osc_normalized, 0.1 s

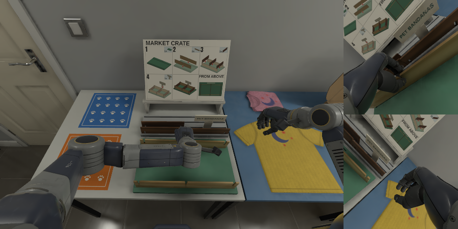R 474 -358 208, 0 0 -100, 97 24 0, 13, tips 15 33 124, 21 60 125, 4 61 125, -12 62 122, -28 63 109. L 495 -61 76, 20 9 -98, -98 5 -19, 0, tips 15 -39 123, 23 -54 125, 6 -54 125, -10 -43 56, -22 -42 51. Base. Head 0 50. Camera 111 -2 729, 64 0 -77, 0 -100 0

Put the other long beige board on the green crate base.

[0.000, 0.000, 0.000, 0.000, 0.000, 0.000, 0.73, 0.000, 0.000, 0.000, 0.000, 0.000, 0.000, 0.000, 0.000, 0.000, 0.000, 0.000, 0.000, 0.000, 0.000, 0.000, 0.006, 0.002, -0.013, -0.018, 0.017, 0.000, 1.00, 0.000, 0.000, 0.000, 0.000, 0.000, 0.000, 0.000, 0.000, 0.000, 0.000, 0.000, 0.000, 0.000, 0.000, 0.000, 0.000, 0.000, 0.000, 0.000, 0.000]
